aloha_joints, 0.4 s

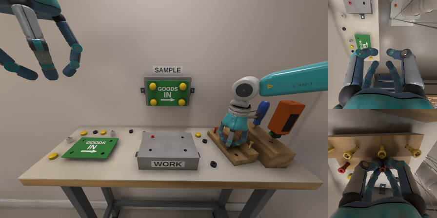R joints 65 46 -81 79 -99 69 83, 504 -256 49, 0 0 -100, -81 58 0, 13, tips 0 -12 123, 14 0 123, 0 14 123, -13 0 123. L joints 86 61 -63 123 -76 95 -55, 359 189 329, 0 -1 -100, -71 -70 0, 30, tips 0 22 123, 22 0 123, 0 -22 123, -22 0 123. Torso joints 571. Base. Head 0 25. Camera 168 0 348, 91 0 -42, 0 -100 0
[1.500, 1.071, -1.096, 2.145, -1.332, 1.651, -0.953, 0.24, 0.000, 0.022, 0.123, 0.022, 0.000, 0.123, 0.000, -0.022, 0.123, -0.022, 0.000, 0.123, 1.127, 0.796, -1.420, 1.372, -1.734, 1.206, 1.445, 0.10, 0.000, -0.012, 0.123, 0.014, 0.000, 0.123, 0.000, 0.014, 0.123, -0.013, 0.000, 0.123, 0.571, 0.000, 0.000, 0.000, 0.000, 0.436]

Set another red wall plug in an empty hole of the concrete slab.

[1.500, 1.071, -1.096, 2.145, -1.332, 1.651, -0.953, 0.23, 0.000, 0.022, 0.123, 0.022, 0.000, 0.123, 0.000, -0.021, 0.123, -0.022, 0.000, 0.123, 1.126, 0.797, -1.420, 1.374, -1.736, 1.203, 1.447, 0.00, 0.000, -0.003, 0.119, 0.002, 0.000, 0.118, 0.000, 0.002, 0.118, 0.000, 0.000, 0.118, 0.571, 0.000, 0.000, 0.000, -0.001, 0.436]
